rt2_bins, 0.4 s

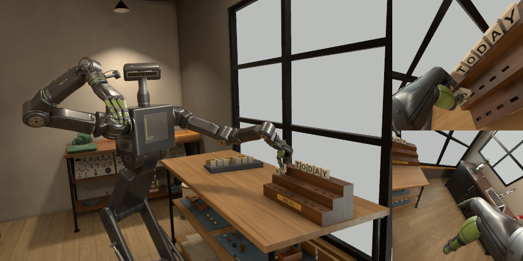R 304 -388 465, 0 0 -100, 100 0 0, 96, tips 15 -12 123, 21 106 124, 4 106 125, -13 107 122, -28 104 102. L 640 318 169, -17 18 -97, -52 -85 -7, 2, tips 15 -34 124, 16 -56 125, 7 -45 62, -10 -42 56, -22 -42 51. Base. Camera 1147 -1007 566, -61 78 -15, 79 61 -6

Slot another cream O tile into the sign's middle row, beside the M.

0 128 128 128 128 128 128 0 128 128 128 128 128 128 128 128 128 128 128 128 128 128 128 128 128 120 128 128 130 255 128 128 128 128 128 128 128 128 128 128 128 128 128 128 128 128 128 128
